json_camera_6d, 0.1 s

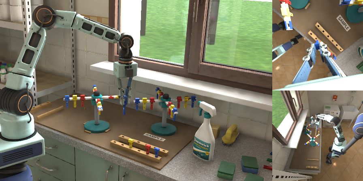R -53 45 1507, -3 94 34, 89 -13 43, 13. Base. Camera 1695, 4 -94 -33
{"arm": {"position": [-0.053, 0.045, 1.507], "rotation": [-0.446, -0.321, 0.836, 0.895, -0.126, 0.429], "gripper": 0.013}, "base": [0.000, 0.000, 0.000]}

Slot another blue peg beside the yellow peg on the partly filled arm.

{"arm": {"position": [-0.101, 0.022, 1.518], "rotation": [-0.342, -0.334, 0.879, 0.939, -0.079, 0.335], "gripper": 0.000}, "base": [0.000, 0.000, 0.000]}
